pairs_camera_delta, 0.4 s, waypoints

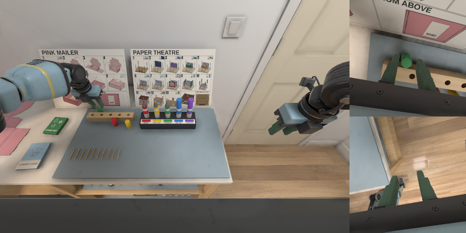R 332 45 455, 0 50 87, 100 0 0, 36. L -389 -60 725, 1 50 86, 100 0 -1, 33. Base. Head 0 50. Camera 1395, 0 -64 -77

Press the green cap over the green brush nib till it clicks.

R: position x=+0 y=+1 z=+0 rotation rx=+0.0 ry=+0.0 rz=+0.0 | L: position x=+0 y=+6 z=+4 rotation rx=+0.0 ry=+0.0 rz=+0.1 | base forward=+0 left=+0 turn_left=+0.0
